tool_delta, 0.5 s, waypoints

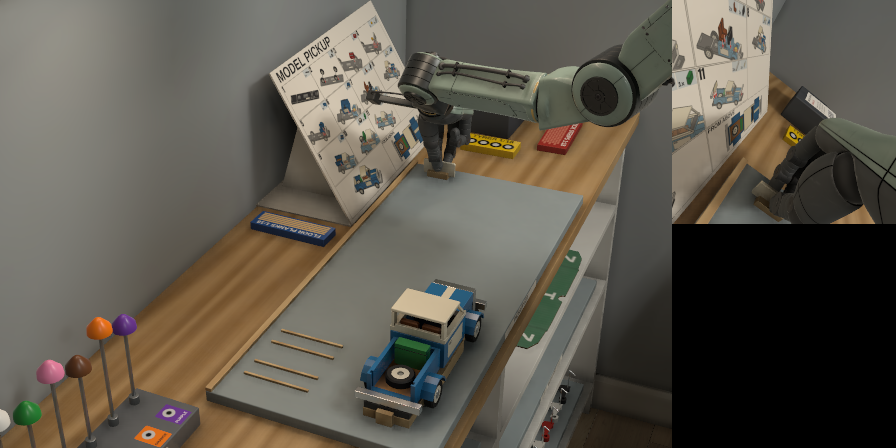R 178 884 1774, 4 100 8, 43 -9 90, 0, tips 20 48 148, 31 65 150, 8 65 149, -13 48 73. Camera 937, -1 50 87, 100 2 0

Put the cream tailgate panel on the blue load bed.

R497492474500501494500t503524490i497487495m499489495r500502496
